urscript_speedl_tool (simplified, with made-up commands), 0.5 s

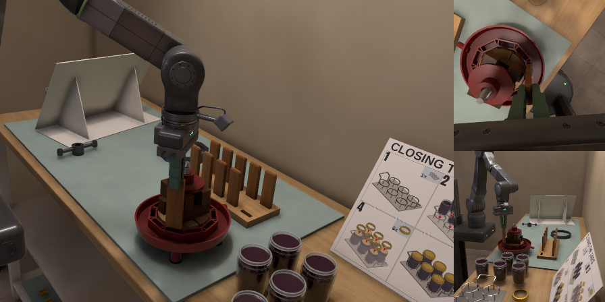R -60 405 746, 0 100 0, -23 0 -97, 9. Base. Camera 600, 4 40 91, 99 -10 0

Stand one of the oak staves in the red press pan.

speedl(in_tool([0.000, 0.000, 0.050, 0.00, 0.01, 0.00]), a=5)
rq_move(204)
set_base([0.000, 0.000, 0.000])
